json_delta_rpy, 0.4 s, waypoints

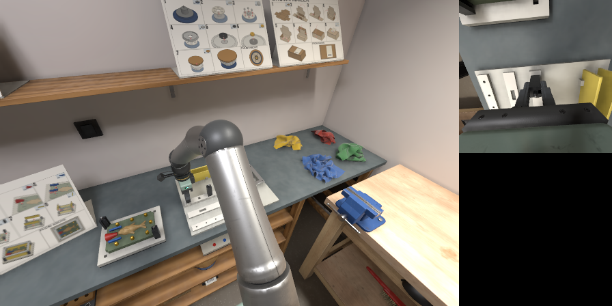R 603 64 937, 0 0 -100, 100 0 0, 21. Base. Camera 12 114 1604, 73 -33 -60, -41 -91 0

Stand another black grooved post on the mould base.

{"arm": {"position": {"x": -6.7, "y": 19.7, "z": 37.1}, "grip": 0.00}, "base": {"forward": 0.0, "left": 0.1, "turn_left": 0.0}}
